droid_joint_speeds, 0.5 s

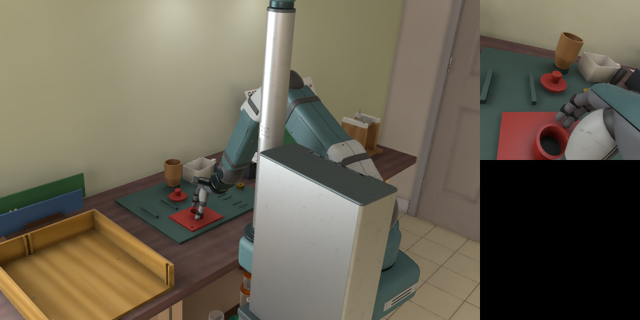R joints -86 53 98 -13 31, 78 637 839, -30 17 -94, 48 88 0, 63, tips 15 8 124, 21 86 126, 4 86 125. Torso joints 666. Base. Camera -687 -482 1613, 59 70 -40, 78 -63 5

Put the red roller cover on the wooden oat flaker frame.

[0.00, 0.01, 0.00, -0.01, 0.00, 0.59, 0.000, 0.026, 0.002, 0.000, -0.023, 0.000, 0.000, -0.025, 0.000, 0.000, 0.000, 0.000, 0.000]
